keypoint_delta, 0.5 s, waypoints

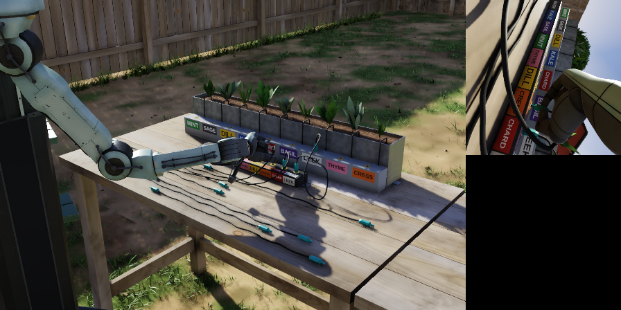R 125 694 1655, 86 41 31, -30 -8 95, 0, tips 21 41 129, 24 66 132, 8 55 75, -14 52 67. Base. Camera 760, -1 38 92, 100 3 0

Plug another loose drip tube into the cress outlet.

R500529501501504494498504503t505526484i506474480m500499499r500500500 B500500500
